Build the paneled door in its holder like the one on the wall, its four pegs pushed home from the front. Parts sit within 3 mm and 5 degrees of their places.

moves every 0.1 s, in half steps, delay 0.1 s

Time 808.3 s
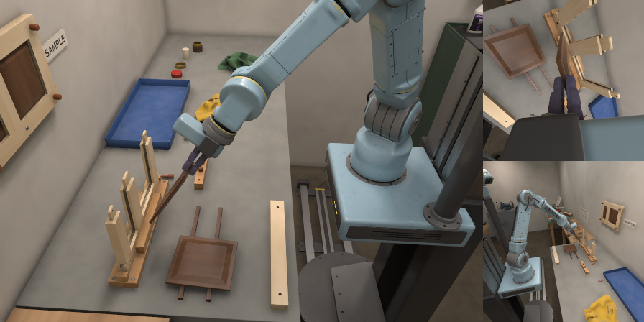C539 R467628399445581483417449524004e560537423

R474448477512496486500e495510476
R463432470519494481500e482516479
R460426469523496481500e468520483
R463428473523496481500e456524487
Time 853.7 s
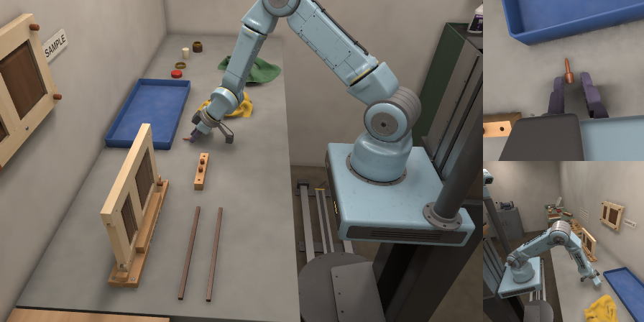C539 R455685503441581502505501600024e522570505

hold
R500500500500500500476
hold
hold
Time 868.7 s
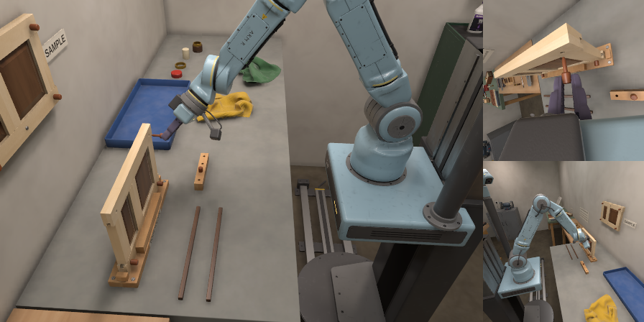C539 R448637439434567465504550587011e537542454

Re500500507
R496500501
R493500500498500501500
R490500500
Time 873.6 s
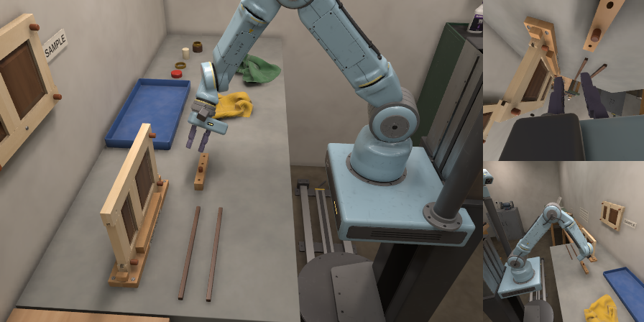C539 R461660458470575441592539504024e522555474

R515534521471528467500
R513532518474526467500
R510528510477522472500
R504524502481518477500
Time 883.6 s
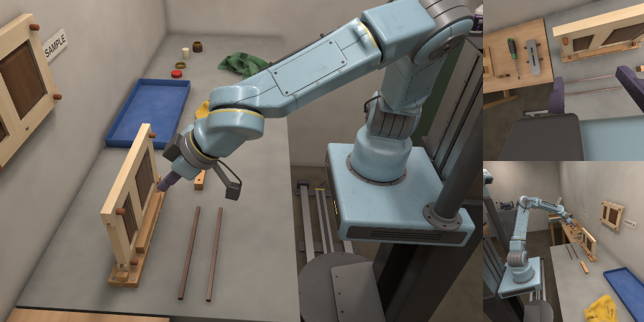C539 R460616373435576503505501600072e566549397

hold
hold
hold
hold
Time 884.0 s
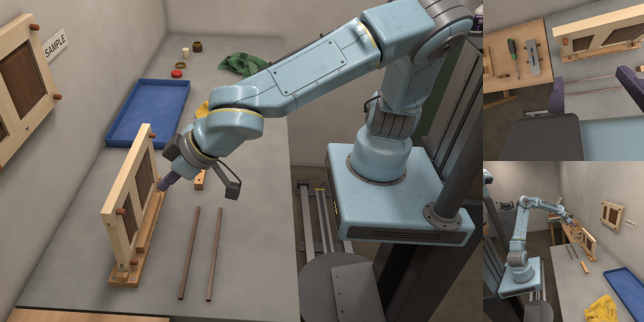C539 R460616373435576503505501600072e566549397

hold
hold
hold
hold
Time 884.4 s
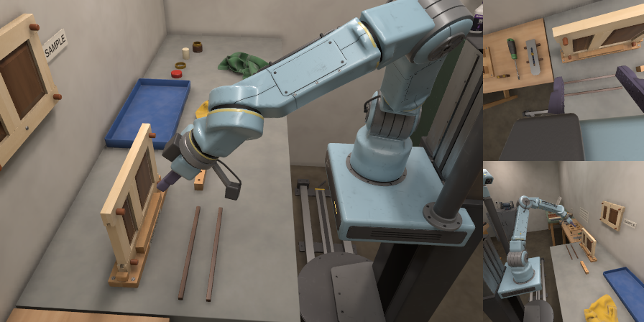C539 R460616373435576503505501600072e566549397

hold
hold
hold
hold
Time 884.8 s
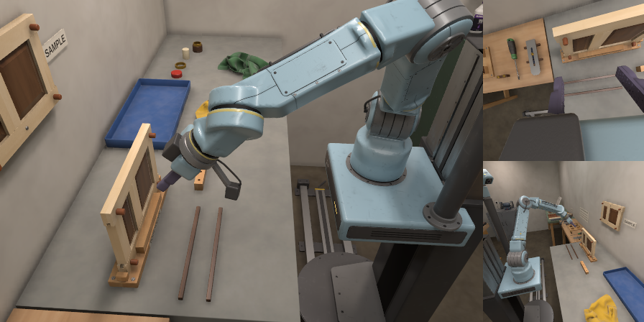C539 R460616373435576503505501600072e566549397

done
